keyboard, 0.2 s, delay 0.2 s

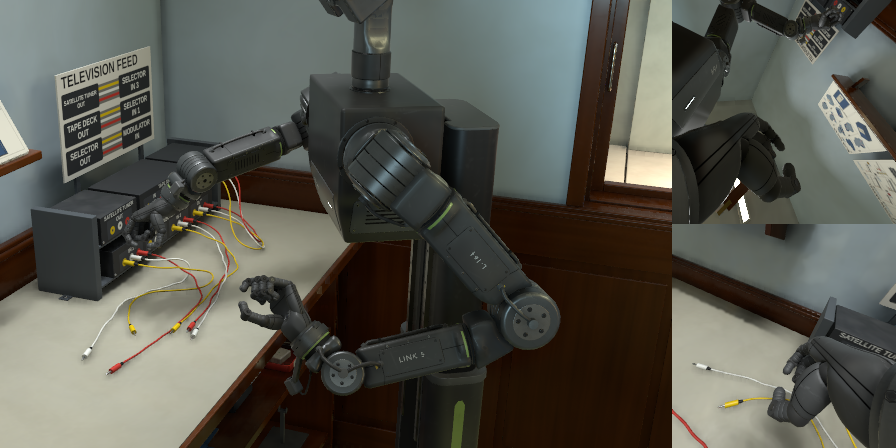R -387 738 1741, -8 90 -43, -97 4 25, 11, tips 14 23 90, 15 56 92, 5 37 62, -8 34 56, -18 33 51. L -132 601 1252, -89 -41 -22, 2 43 -90, 11, tips 14 -23 91, 14 -56 92, 6 -37 63, -8 -34 56, -18 -33 50. Base. Camera 892, 1 36 93, 100 -3 0

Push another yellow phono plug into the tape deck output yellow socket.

R> a5 f7 s11 k3 q10 l2
